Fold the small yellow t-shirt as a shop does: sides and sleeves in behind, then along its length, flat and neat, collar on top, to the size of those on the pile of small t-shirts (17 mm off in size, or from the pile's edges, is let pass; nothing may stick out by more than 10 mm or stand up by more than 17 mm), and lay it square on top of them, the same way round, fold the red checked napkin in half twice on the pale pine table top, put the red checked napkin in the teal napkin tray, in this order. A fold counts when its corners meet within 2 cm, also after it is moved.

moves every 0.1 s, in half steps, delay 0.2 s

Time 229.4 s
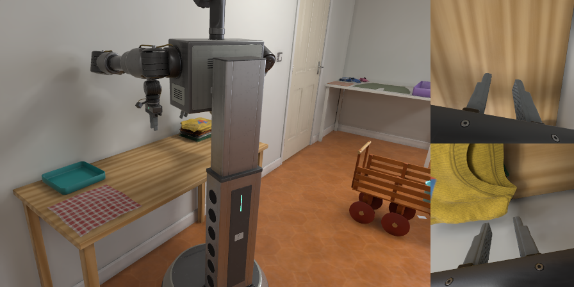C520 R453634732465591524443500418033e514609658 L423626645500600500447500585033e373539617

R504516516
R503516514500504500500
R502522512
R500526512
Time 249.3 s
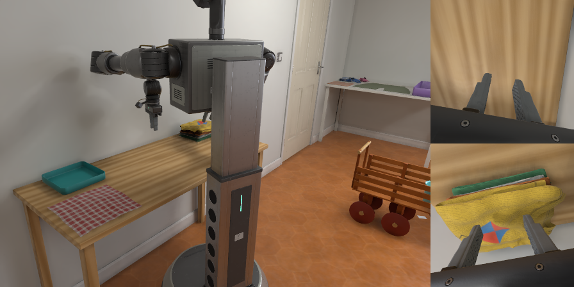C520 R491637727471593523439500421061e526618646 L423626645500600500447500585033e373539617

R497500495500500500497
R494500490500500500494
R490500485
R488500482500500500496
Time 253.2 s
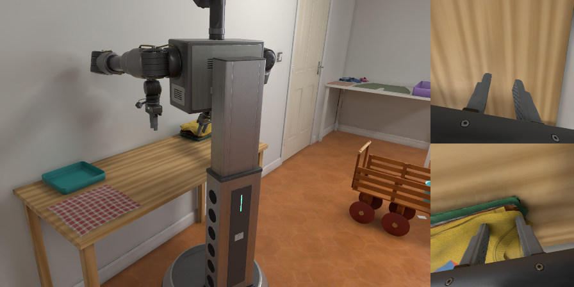C520 R482654713470593523439500421040e531621633 L423626645500600500447500585033e373539617

Re503498514
hold
Re497496520
hold
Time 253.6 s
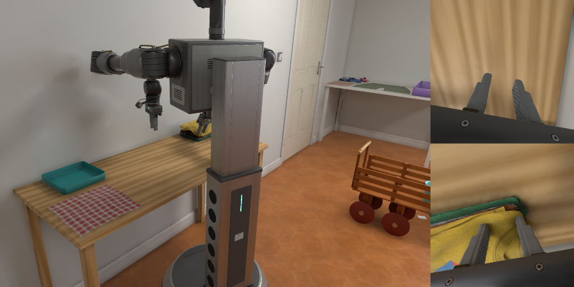C520 R482654713470593523439500421040e532621635 L423626645500600500447500585033e373539617

R500498500e499496519
R502494499
R500484500
R500476500
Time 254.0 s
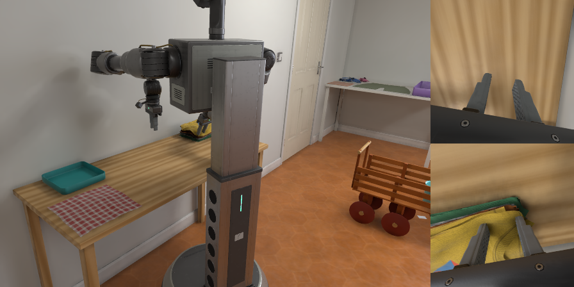C520 R482654713470593522439500421040e532621639 L423626645500600500447500585033e373539617

R500470500
R501470502
R500468500
R499468498
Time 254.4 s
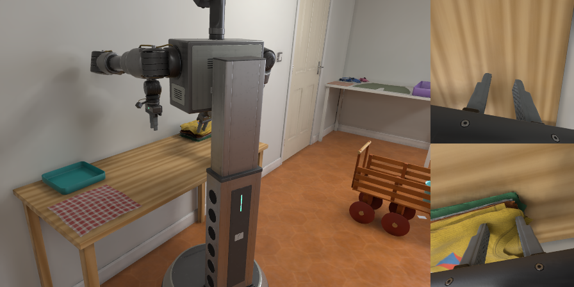C520 R482649713470593523439500421040e537621644 L423626645500600500447500585033e373539617

R498466501
R495468503
R490468506
R487472505
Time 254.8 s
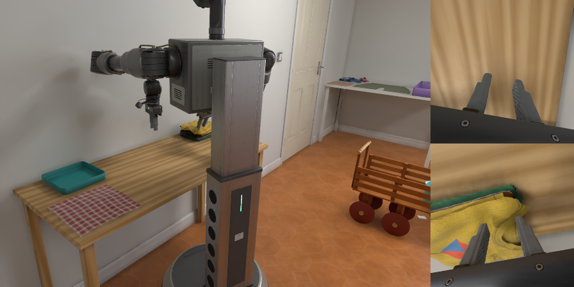C520 R481642713470593523439500421040e540620650 L423626645500600500447500585033e373539617

R488476507502500499500
R490484503
R493488504
hold
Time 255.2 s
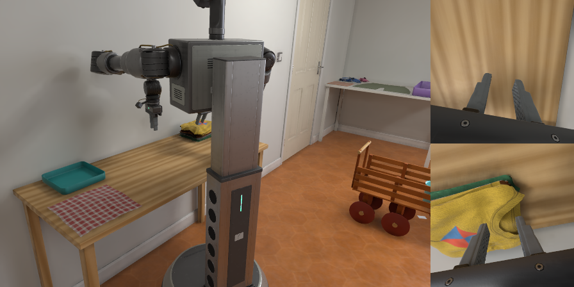C520 R479637715471593523439501421040e541618655 L423626645500600500447500585033e373539617

hold
hold
R501500502500496500500 L502500503503504501500
R502500503500492500503 L502500508504506500500e502488503
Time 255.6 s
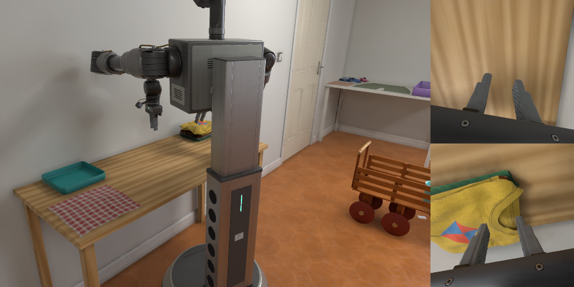C520 R478636715471593523439501421040e540618656 L423626645500600500447500585033e373539617

R502500508499490498500 L504500511507510501500e503482505
R503500510500488496506 L504500516509514500503e503478505
R504500511502486495500 L508502518510518501500e505478509
R505500513502482495504 L508502523513520502500e508480510
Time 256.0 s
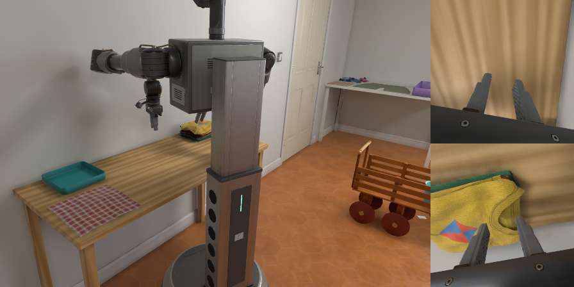C520 R479636716470593521443501418046e538618656 L423626647500600504451496587033e373536618

R504500516502478495500e484496509 L511502528514522501500e506488506
R505500518502476495504 L512502530516524500500
R506500519501474493500 L514506533519528501500
R505498522501472493505 L517504539522532502500
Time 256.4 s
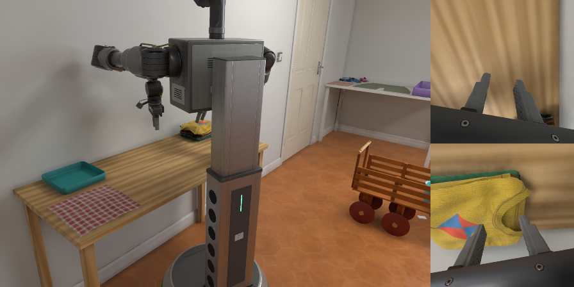C520 R479636719471594518456504411054e536617657 L425626652500599513464488593036e374533620

R505500522501470493500 L518508540522532502500
R507502521502470492505 L518508540522532502503
R508500523502470492500 L518510540522532502500
R508500523501470490505 L521510541523534501500
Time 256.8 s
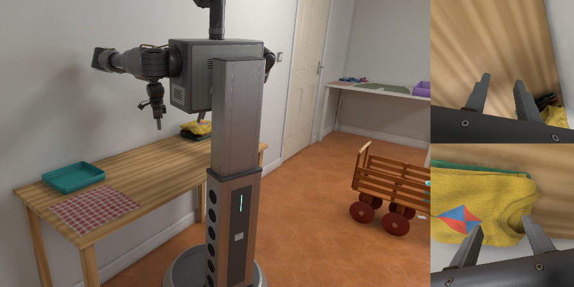C520 R481636723473595513475506403064e532615660 L429628660504596526485474596036e374537619

R508500523501470490500 L521512541523534501500
R506498524502470492505 L522512540522534502500e495530487
R508498523501470493500 L522512543522532502500e496526489
R508500523501470493505 L525512541523532501500
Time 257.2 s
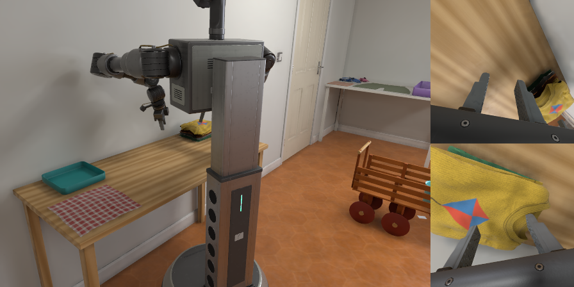C520 R482636728477597508497508400074e529612664 L433630668511591540508460591039e373544616

R509502525502470492500 L523514542523534501500
R506500524502470492504 L524514539522534502503
R508498523501468490500 L525514541522534502500
R508498523501468490505 L525514541523532501500
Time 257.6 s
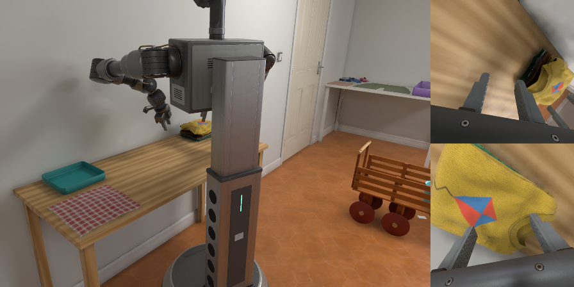C520 R484636733480598504519508402083e527609668 L438633677520585549529447579039e372550614

R509500525502470492500 L528514542524526498500
R509500525501470493505 L526514543524520494500
R509500525501470493500 L527516545524510489500e513544495
R509498525502470492505 L527518545524502486500
